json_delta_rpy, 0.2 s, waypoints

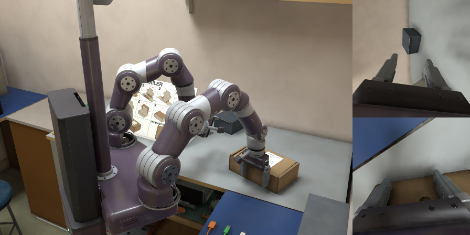R 521 -84 37, 8 2 -100, -30 95 0, 94. L 492 196 157, 76 52 -39, -42 -6 -90, 60. Camera -271 -989 874, 40 81 -44, 90 -44 -1

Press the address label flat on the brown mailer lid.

{"right": {"position": {"x": 32.5, "y": 3.7, "z": -0.1}, "rotation": {"roll": -0.1, "pitch": -0.6, "yaw": 5.0}}, "left": {"position": {"x": 0.4, "y": 0.1, "z": -0.3}}}
